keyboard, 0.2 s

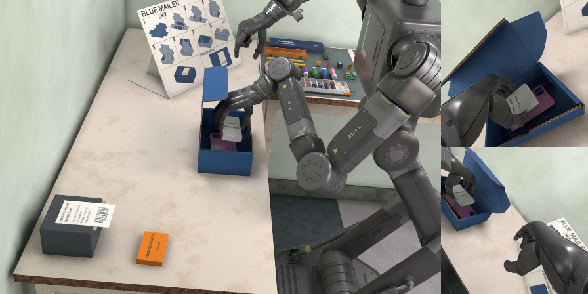R 144 692 1600, -15 99 -7, -90 -17 -40, 34, tips 15 13 124, 15 80 125, 6 44 75, -10 40 66, -22 40 59. L 98 787 1317, -12 99 -1, 99 12 -1, 50, tips 16 -12 125, 21 -78 125, 4 -77 125, -13 -76 121, -27 -75 110. Base. Camera 1694, 5 55 83, 100 -9 0

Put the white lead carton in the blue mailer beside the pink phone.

R> x1 L> a5 f29 l4 x15
